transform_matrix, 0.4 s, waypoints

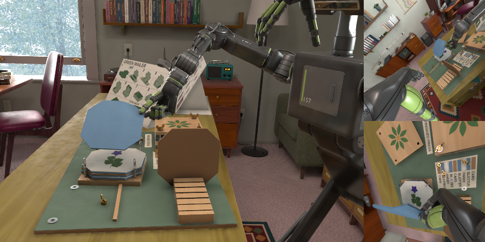R 651 -203 200, 92 26 -29, -23 -25 -94, 0, tips 16 39 124, 17 53 126, 6 45 63, -10 43 56, -22 42 51. L 461 202 460, 0 0 -100, -83 56 0, 96, tips 15 12 123, 21 -106 124, 4 -106 125, -13 -107 122, -28 -104 102. Base. Camera 998 764 508, -43 -85 -31, -90 44 2
right matrix: 0.319 -0.229 0.920 0.651 -0.932 -0.251 0.261 -0.203 0.171 -0.940 -0.294 0.200; gripper: 0.000; thumb: 0.016 0.039 0.124; index: 0.017 0.053 0.126; middle: 0.006 0.045 0.063; ring: -0.010 0.043 0.056; little: -0.022 0.042 0.051
left matrix: -0.564 -0.826 -0.001 0.461 -0.826 0.564 0.003 0.202 -0.002 0.003 -1.000 0.460; gripper: 0.096; thumb: 0.015 0.012 0.123; index: 0.021 -0.106 0.124; middle: 0.004 -0.106 0.125; ring: -0.013 -0.107 0.122; little: -0.028 -0.104 0.102
base: 0.000 0.000 0.000

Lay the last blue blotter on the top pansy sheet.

right matrix: 0.355 -0.217 0.909 0.650 -0.907 -0.317 0.278 -0.212 0.228 -0.923 -0.309 0.180; thumb: 0.021 0.062 0.114; index: 0.021 0.030 0.115; middle: 0.006 0.044 0.064; ring: -0.010 0.042 0.056; little: -0.021 0.042 0.051
left matrix: -0.564 -0.826 -0.002 0.461 -0.826 0.564 0.003 0.202 -0.002 0.003 -1.000 0.460
